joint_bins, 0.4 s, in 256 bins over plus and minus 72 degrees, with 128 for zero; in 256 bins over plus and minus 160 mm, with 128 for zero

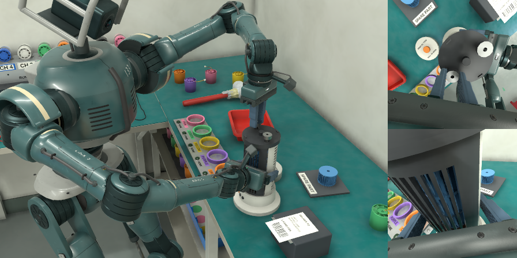R joints 77 3 -108 76 -10 12 -93, 440 235 124, 2 94 -35, 100 -2 0, 94. L joints 124 57 -115 111 -71 88 43, 412 261 265, -1 0 -100, -13 -99 1, 23. Torso joints 406. Base. Camera 851 -704 871, -48 71 -52, 83 55 -2

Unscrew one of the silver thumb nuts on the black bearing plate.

128 128 128 128 128 128 128 209 134 126 122 128 131 125 206 36 127 128 128 128
